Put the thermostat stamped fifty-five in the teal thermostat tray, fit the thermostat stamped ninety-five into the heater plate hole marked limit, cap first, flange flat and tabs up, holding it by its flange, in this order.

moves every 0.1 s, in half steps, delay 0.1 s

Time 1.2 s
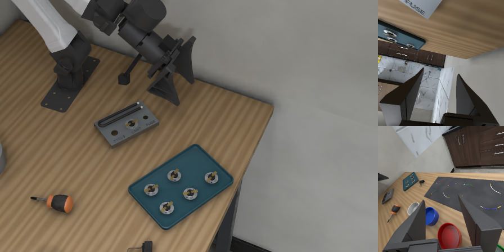C550 R437745330590534527520524405075 L509747477579548462540507591075

hold
L497496497504506500500
L493492494509516501493
L482490488519532504500
L471492481530548506495
L463492476540562508500
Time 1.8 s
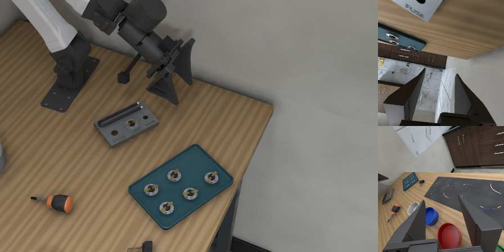C550 R437745330590534527520524405075 L509747477577550461543505590068

L455500477545570511496
L445512479549576515500
L437518481547580516495
L436520484545582517500
L434518485543584516495
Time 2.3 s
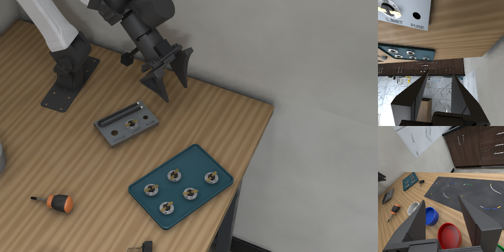C550 R437745330590534527520524405075 L504746474561562450570488571054

L434516485541586516500
L434514485536588516495
L434514485530588516500
L435512487523590515496
L433512487518590514500
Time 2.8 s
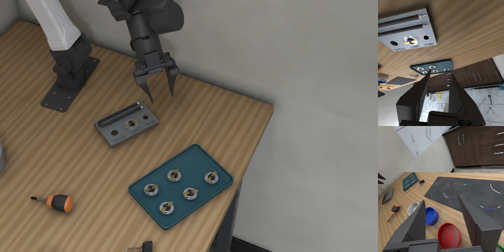C550 R437745330590534527520524405075 L495749471529579446595483526040

L435510487514590514496
L437506486508588514500
L440504484503584514496
L446502487497576514500
L453500488492568512497
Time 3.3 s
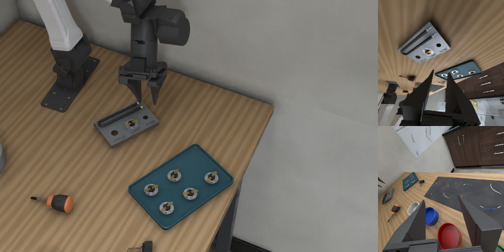C550 R437745330590534527520524405075 L487752470498585447598490481032

L457498489487562511500
L461496489487558511500
L465494486487554510500
L468494483487552510497
L470506484488544507500
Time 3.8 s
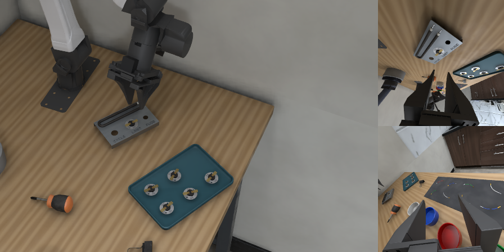C550 R437745330590534527520524405075 L480753469476582449587495451026

L473524485490536506500
L478532487491526505500
L481536490493520505500
L482536492
hold
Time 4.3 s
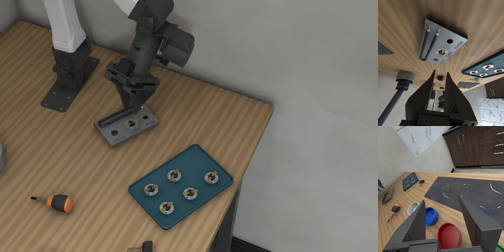C550 R437745330590534527520524405075 L477757468465580451578496438026

L498516490
L503508490495504498500
hold
L503506490
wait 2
L503524501502506499500
L506542510506508500500
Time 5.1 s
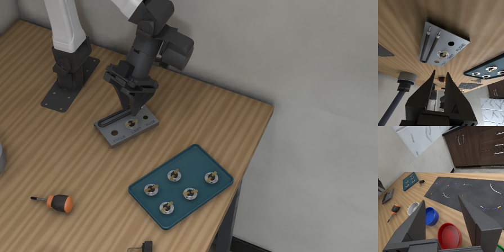C550 R437745330590534527520524405075 L477758468464579451577496437026

L507556512508510499500
L506562515510510498500
L507556512507510497500
L509546507
L508540503
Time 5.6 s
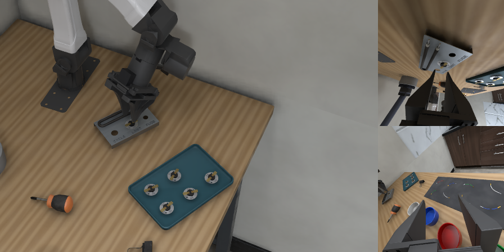C550 R437745330590534527520524405075 L476764470461580455576499435026

L508536503
L505532502
L505528502
L503524503
hold
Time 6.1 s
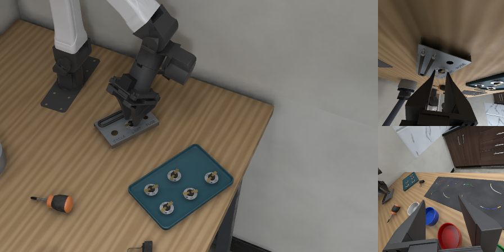C550 R437745330590534527520524405075 L477768470462581455575499434026

hold
L501516504502502499497
hold
L500516504502504499497
hold
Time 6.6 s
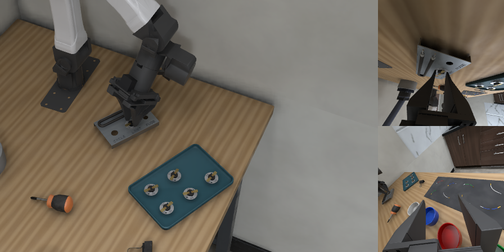C550 R437745330590534527520524405075 L477769470462581455575498434020

L500516504504504499497
hold
L501516504504502499497
hold
L502516506504502499497
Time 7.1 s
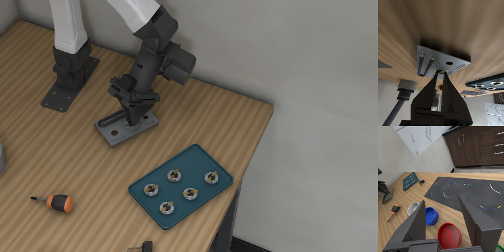C550 R437745330590534527520524405075 L477768470462581455575498434015

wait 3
L506498504502502495500
L510482503502504493500
L510470503
L512458498500502494500
L518446480497500499500
L525438458494498507500
L538440438494496511500
L547452422493496516500
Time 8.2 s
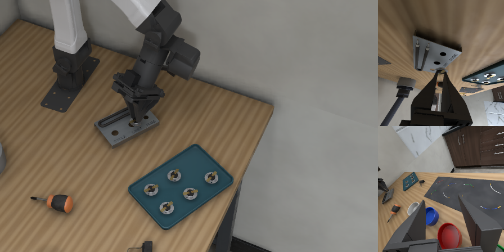C550 R437745330590534527520524405075 L481762467464581454575496434015

L554474413495494515500
L558490411495494510500
L555496414
L551500422498494505500
L547502428
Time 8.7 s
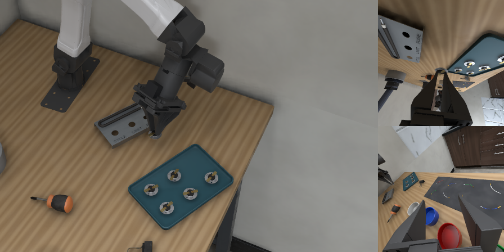C550 R437745330590534527520524405075 L491758454462579452575496434015

L544502436
L537504445500494504500
L529502454501496508500
L520502462
L514502469504496509500
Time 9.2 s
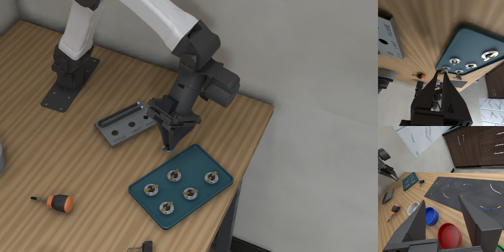C550 R437745330590534527520524405075 L500758444462579451576496435015

L502502478
L498502484
L495502491
L492500497503498507500
hold
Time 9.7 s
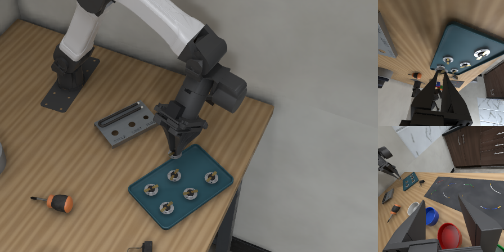C550 R437745330590534527520524405075 L503758441462579451577497436015

hold
L516510509505500502500
L542520520508500499500
L562530527
L572538532509500496500
L573544534509500495500
L562546527507502495500
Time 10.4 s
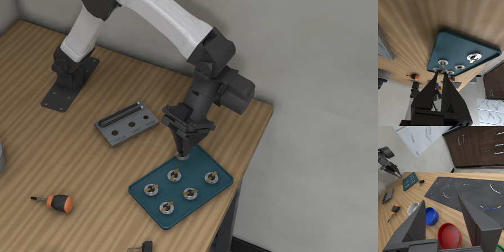C550 R437745330590534527520524405075 L507760442463579451577497437015

L537550522506504498500
L514556520507504502500
L502554516
L499550513
L500548511
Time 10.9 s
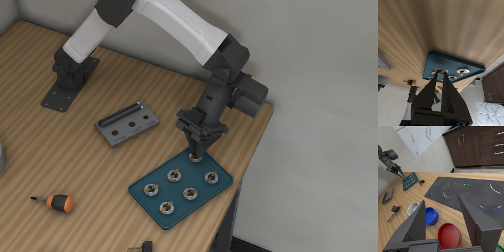C550 R437745330590534527520524405075 L515767445464581453578498437015

L504544509
hold
hold
L503530507503502501500
hold
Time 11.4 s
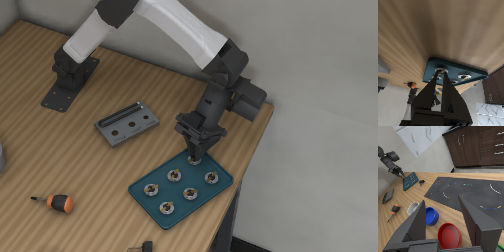C550 R437745330590534527520524405075 L514770446464581454578498437015

hold
L502528510503502501511
hold
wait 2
L505500507502502499500
L509452501499502492500
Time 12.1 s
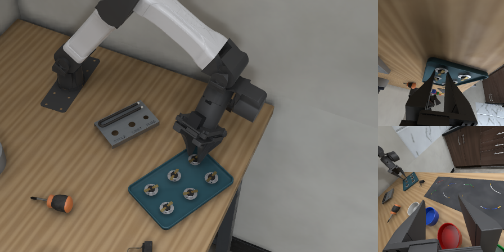C550 R437745330590534527520524405075 L515770446464581454578498437026

L506436483499504492504
L497446458505506496500
L491460433506510498504
L481478417508514499500
L472500416510514503504
L473518429511512506500
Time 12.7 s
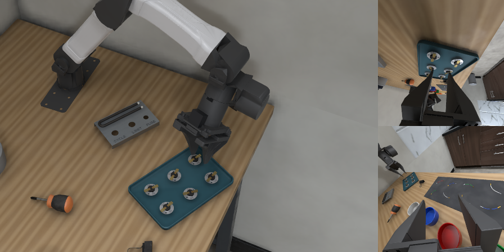C550 R437745330590534527520524405075 L516761437466582453574493433034

L480524443513508506500
L488522451512506504500
L492528462510504503500
L491540478
L491550493510500505503
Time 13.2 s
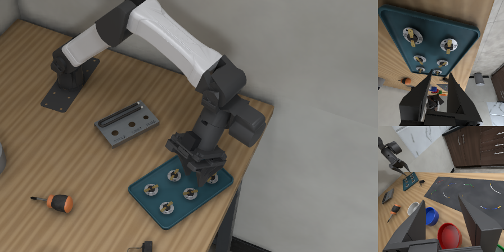C550 R437745330590534527520524405075 L513762424463583457568493427038

L496548500
L497544503
hold
L496532501505500502500
L500520500504500499500
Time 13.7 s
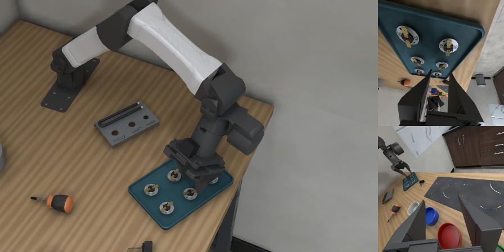C550 R437745330590534527520524405075 L512765423463583459568494427041

L501514497502500499500
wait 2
L498526494503500501500
L497536493503502503500
L496544491504502505500
L494552490
L494552490
L495546487504504505500
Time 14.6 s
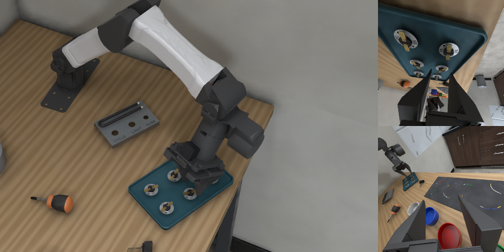C550 R437745330590534527520524405075 L512768423461583459568496427041

L494542490
L493542492
L495538493503502503500
hold
L499524492
L499518492500502500497
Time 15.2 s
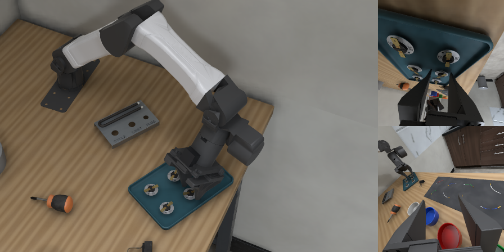C550 R437745330590534527520524405075 L512771422460583461568497426041

L499516492
L500516494500502500497
hold
L500516494500502500497
hold
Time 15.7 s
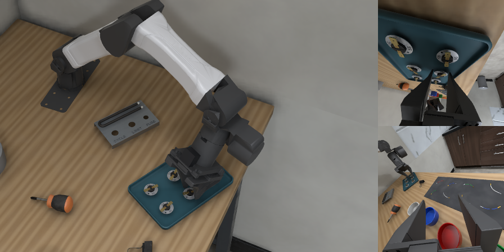C550 R437745330590534527520524405075 L512771422460583460568497426032

L500516494500502500497
hold
L500516494500502500497
hold
L500516494500502500497
hold
L500516494500502500497
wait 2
L501468491497502497500
L499426496495500493500
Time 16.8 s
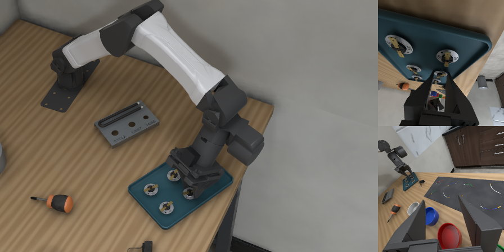C550 R437745330590534527520524405075 L512771422460583460568497426029

L488412518499494487500
L472414543504488483500
L450428577512478480500
L436456600515472479500
L437484608519468478500
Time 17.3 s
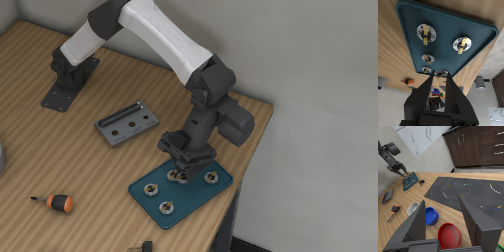C550 R437745330590534527520524405075 L508762427464584460570496429029

L442500610520466475500
L450504603518466474500
L457500594516468470500
L460496586514468471500
L463498581513470472500
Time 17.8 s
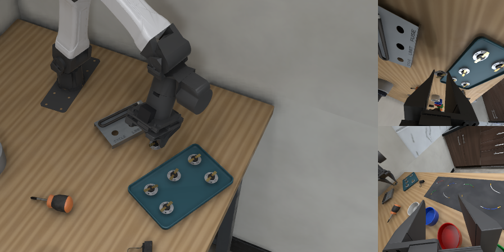C550 R437745330590534527520524405075 L493761449476591467580499440029

L463500576511472474500
L462502575513474478500
L462502573515476483500
L462502568514478486500
L472506554510482487500
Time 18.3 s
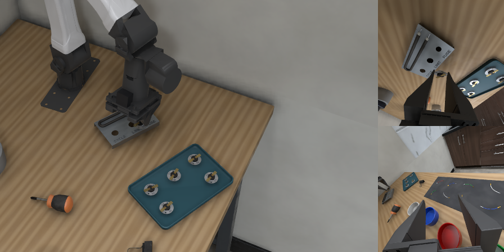C550 R437745330590534527520524405075 L483761465492596473588495453029

L482514537506484487500
L492524518505488490500
L498532507503492492500
L504528499
L507520495
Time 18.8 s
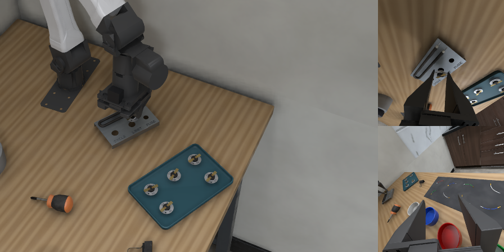C550 R437745330590534527520524405075 L478764471496597477591494458029

L507514495500496496500
hold
L505506496501498497500
L505504496501498497500
hold
L503502497
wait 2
L500508494502502499496
L496512491503504501508
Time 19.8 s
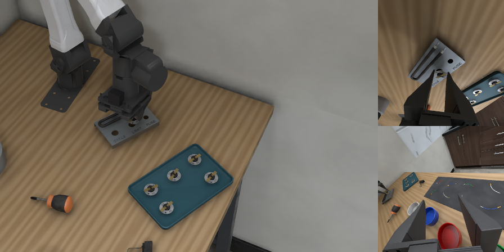C550 R437745330590534527520524405075 L479765471498597476591492459029

L496516489503506503500
L496518489503506503500
L498518488503506503500
L499514486
L501512485502506499500
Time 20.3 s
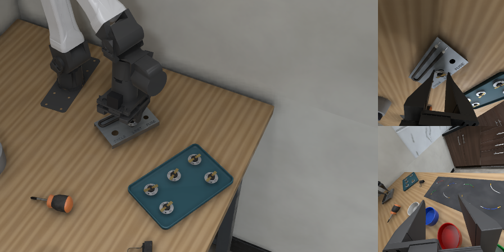C550 R437745330590534527520524405075 L478767470495597478590495457029

L500510483499506498500
L501510485499506498500
L501510485499506498500
L501512487
L500514489503504501500
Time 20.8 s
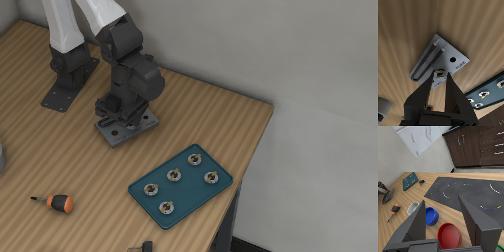C550 R437745330590534527520524405075 L477768468494597479589495455029

L500516489
L502518489
L502514489501502502500
hold
hold
L502512489501502502510
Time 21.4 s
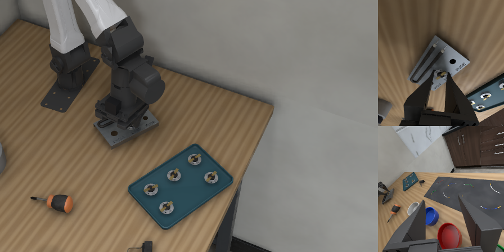C550 R437745330590534527520524405075 L477769468493598480589497454029

L502512489501502502507
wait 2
L501508491
L500482494496502501500
L500454496492502501504
L501436497484502504500
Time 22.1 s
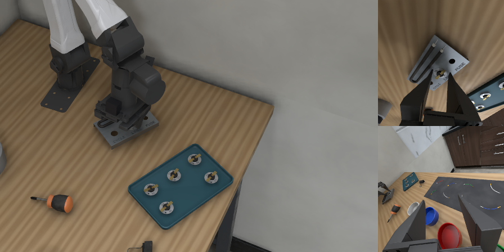C550 R437745330590534527520524405075 L477769468494598480589497454036

L504424499475502508503
L504426500469502510500
L500438504469504514503
L493450505472508517500
L490454502472510517500
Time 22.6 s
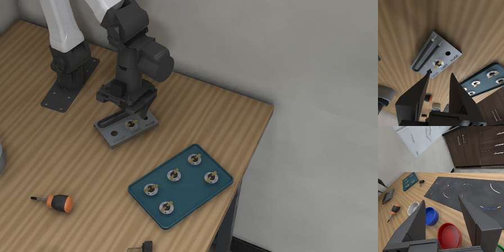C550 R437745330590534527520524405075 L480759469491595469590494457046

L491458499473510515500
L493462498475508514503
L495466498479508512500
L494468496480506510500
L496472495482506509500
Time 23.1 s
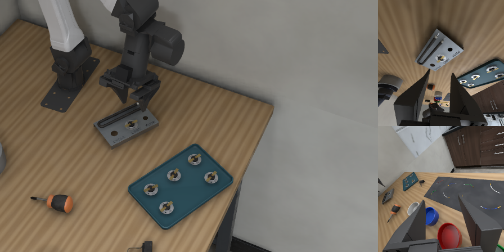C550 R437745330590534527520524405075 L480755471483590459590497456049

L496476495484506508500
hold
L498482494
L498486494493504505500
hold
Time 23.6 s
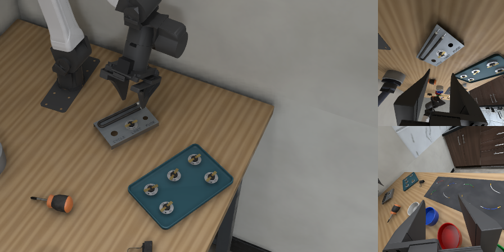C550 R437745330590534527520524405075 L479752471480586454589497455049

hold
hold
hold
hold
hold
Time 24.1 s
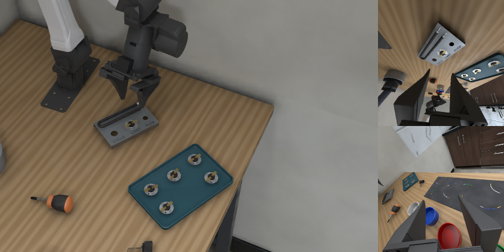C550 R437745330590534527520524405075 L479752471479586453589497454049

hold
hold
hold
hold
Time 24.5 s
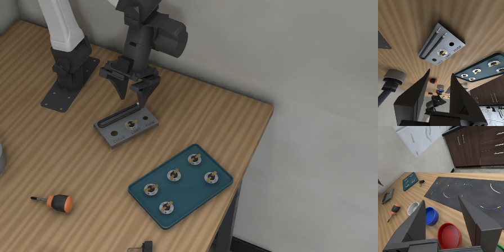C550 R437745330590534527520524405075 L479752471479586453589497454049

hold
hold
hold
hold
hold
hold
hold
hold
hold
hold
hold
hold
hold
hold
hold
hold
hold
hold
hold
L503492497
done
